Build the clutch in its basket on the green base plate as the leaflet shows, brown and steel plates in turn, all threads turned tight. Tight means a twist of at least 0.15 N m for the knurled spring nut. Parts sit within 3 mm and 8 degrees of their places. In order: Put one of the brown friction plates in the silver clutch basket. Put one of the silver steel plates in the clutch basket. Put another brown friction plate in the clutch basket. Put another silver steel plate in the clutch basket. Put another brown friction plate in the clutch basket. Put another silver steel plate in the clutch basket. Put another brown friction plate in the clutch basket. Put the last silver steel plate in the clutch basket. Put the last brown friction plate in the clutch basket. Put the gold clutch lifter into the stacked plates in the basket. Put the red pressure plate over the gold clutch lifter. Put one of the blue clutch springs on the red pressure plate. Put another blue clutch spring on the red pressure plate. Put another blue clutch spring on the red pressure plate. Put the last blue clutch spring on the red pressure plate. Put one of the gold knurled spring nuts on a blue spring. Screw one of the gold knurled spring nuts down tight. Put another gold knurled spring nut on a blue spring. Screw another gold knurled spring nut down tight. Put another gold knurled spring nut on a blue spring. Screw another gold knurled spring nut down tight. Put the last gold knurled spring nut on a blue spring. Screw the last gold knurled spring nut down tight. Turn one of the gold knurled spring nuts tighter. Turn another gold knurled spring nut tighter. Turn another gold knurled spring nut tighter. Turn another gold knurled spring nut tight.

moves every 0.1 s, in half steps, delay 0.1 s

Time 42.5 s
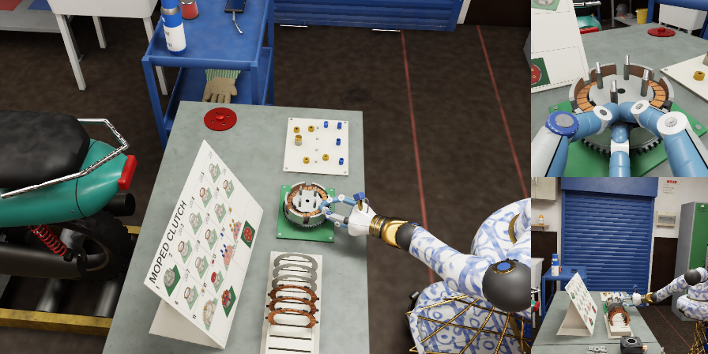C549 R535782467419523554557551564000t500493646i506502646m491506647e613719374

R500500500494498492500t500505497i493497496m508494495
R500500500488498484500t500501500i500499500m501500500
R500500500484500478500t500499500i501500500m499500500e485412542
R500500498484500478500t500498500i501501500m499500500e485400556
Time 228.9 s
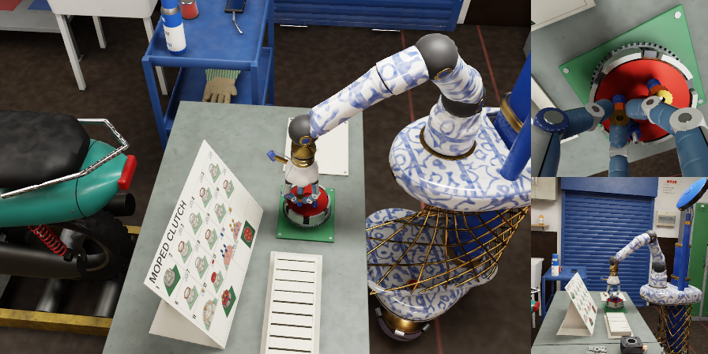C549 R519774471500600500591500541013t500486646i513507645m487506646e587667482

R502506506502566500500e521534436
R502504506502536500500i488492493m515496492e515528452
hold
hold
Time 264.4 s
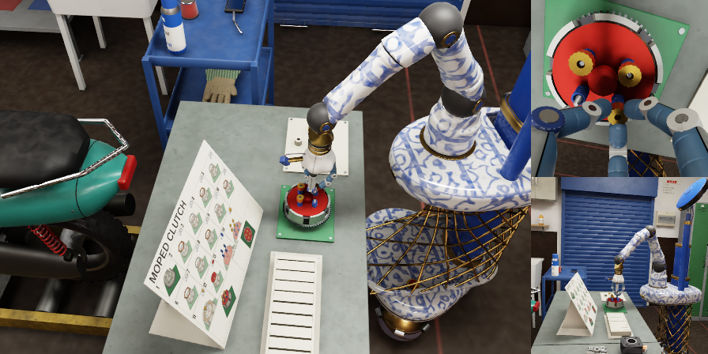C549 R530774481500600500546501589014t500483646i512506646m487506646e590658496

R500502500502618500500
R500502502502606502500e511510464
R500504502502594500500i487494492m515492491e519518444
R500504502500576500500e525532418
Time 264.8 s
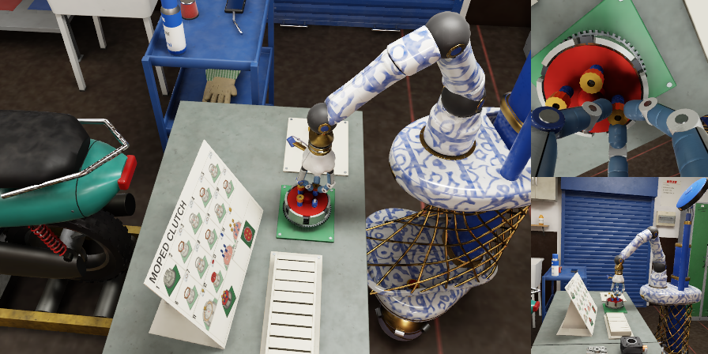C549 R530774481500600500594500535014t500483645i511507646m486506646e593660490

R500502502500544500500
Re510514472
hold
R498502502502498500500
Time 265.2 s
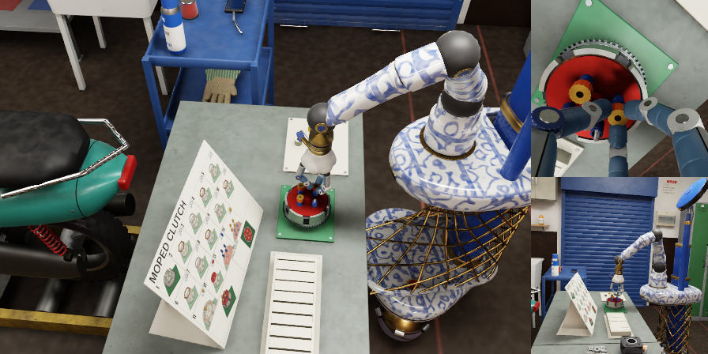C549 R531774481500600499600500500014t500484645i511506645m486506646e596664479

hold
Rt500506498i491496496m510495495
R500502502500494500500t500501500i498499499m503499499
R500500502500484500500t500499500i501500500m499500500e502502492
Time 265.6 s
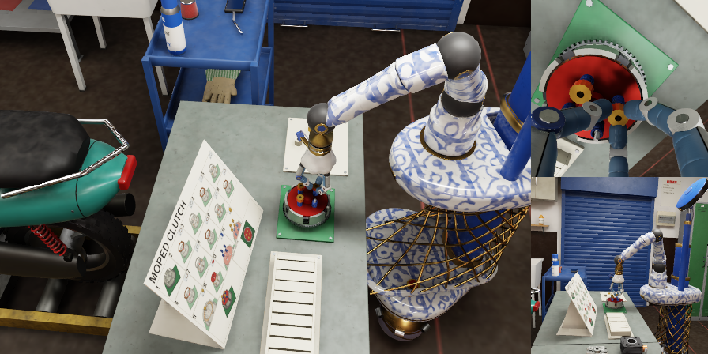C549 R530774481500600500600500500015t500484646i512507645m486507646e597664478

R500494502502466500500t500498500i501500500m499500500
R500492502502442500500t500498500i502501500m499501500
R500492502500414500500t500498500
R500494500500394498500m500501499
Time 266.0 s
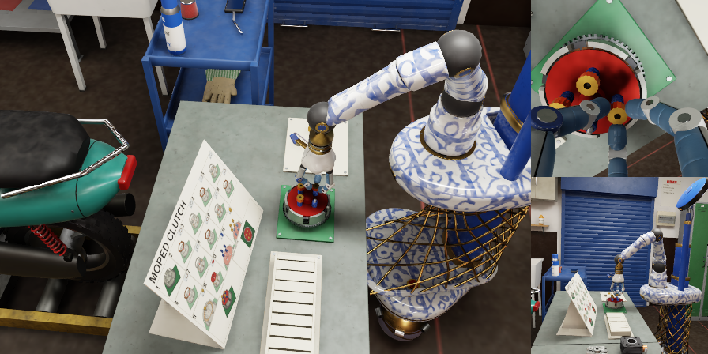C549 R530773481499600500595500531020t500481646i514508646m483508647e597663479

R500496500500386498500t500500499i502501500
R500498500498384500500t500499500i503502500m498502500
R500500500498384500500i503502501
R500500500500384498500i503502501
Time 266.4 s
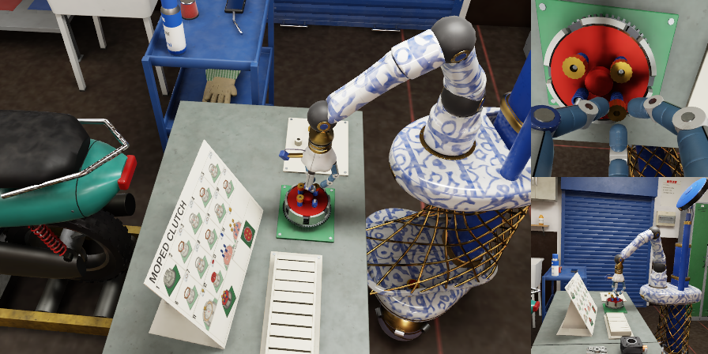C549 R530772481499600500540500591023t500480646i516509646m483509646e595660486

R500500500500384498500t500499501
R500498500500384500500m500501500
R500498500498384500500
R500500500500386498500
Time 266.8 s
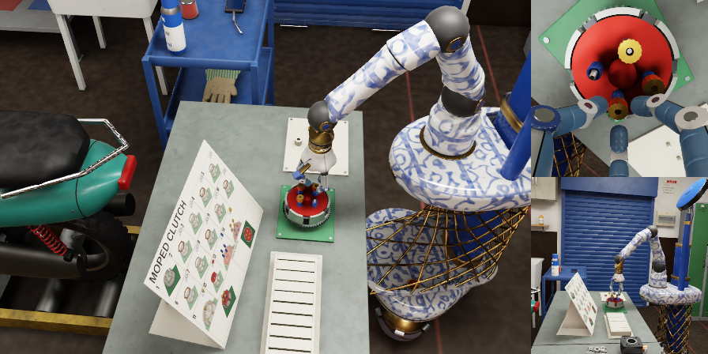C549 R530772481499600501467499594026t500479646i518510646m482510646e593658493

R498500500500386498500
R500500498500384498500
R500500500498384500500
R500500500498384500500
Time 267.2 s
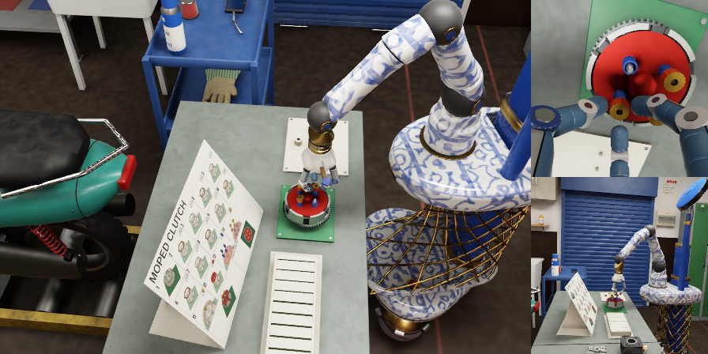C549 R530772481500600501404499528026t500479647i518511647m482511646e590657498

R500498500500384498500
R500498500500386498500
R500500500500386498500
R500500500500384500500
